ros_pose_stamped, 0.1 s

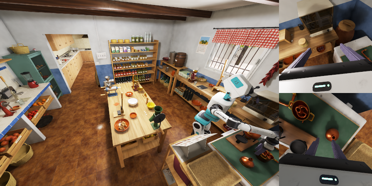R 511 -314 196, 2 1 -100, 10 -100 -1, 54. L 267 293 429, 36 61 -71, 86 -50 0, 128. Base. Camera 174 -1532 1172, -67 50 -55, 59 81 1
right_pose: {position: {x: 0.5109, y: -0.3144, z: 0.1963}, orientation: {x: -0.999, y: -0.049, z: -0.009, w: 0.004}}
right_gripper: {position: 0.0543}
left_pose: {position: {x: 0.2672, y: 0.2931, z: 0.4285}, orientation: {x: -0.801, y: -0.461, z: -0.332, w: 0.191}}
left_gripper: {position: 0.1280}
base: {forward: 0.0000, left: 0.0000, turn_left: 0.000}

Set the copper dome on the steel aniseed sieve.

right_pose: {position: {x: 0.5158, y: -0.3492, z: 0.1785}, orientation: {x: -0.999, y: -0.052, z: -0.001, w: 0.000}}
left_pose: {position: {x: 0.2673, y: 0.2931, z: 0.4285}, orientation: {x: -0.801, y: -0.461, z: -0.332, w: 0.192}}
